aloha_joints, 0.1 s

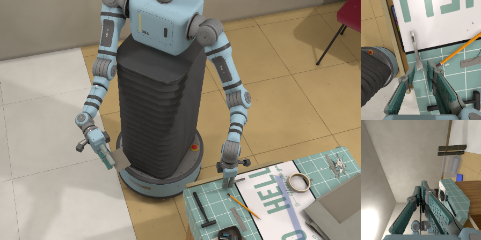R joints 39 -11 36 -86 52 -16, 583 83 204, 51 86 2, -4 5 -100, 2. L joints 15 40 72 35 -94 -67, 347 479 38, -5 6 -100, 82 57 -1, 28. Torso joints 323. Camera 1316 634 1603, -58 -23 -78, -44 90 6
[0.267, 0.706, 1.262, 0.613, -1.634, -1.165, 0.23, 0.681, -0.194, 0.632, -1.500, 0.903, -0.276, 0.01, 0.323]

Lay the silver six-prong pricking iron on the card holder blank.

[0.182, 0.787, 1.276, 0.701, -1.587, -1.025, 0.23, 0.682, -0.194, 0.629, -1.499, 0.902, -0.277, 0.00, 0.323]
